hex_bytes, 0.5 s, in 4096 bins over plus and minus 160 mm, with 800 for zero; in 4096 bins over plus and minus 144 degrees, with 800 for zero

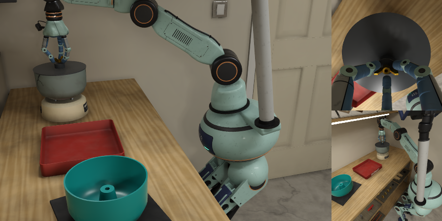R -419 349 1370, -1 100 0, 85 0 52, 28, tips 0 -22 147, 19 11 147, -19 11 147. Base. Camera 585, 0 38 92, 100 0 0

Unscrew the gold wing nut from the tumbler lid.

800800800800800803FF68008678037D47F38048557CD802800800800
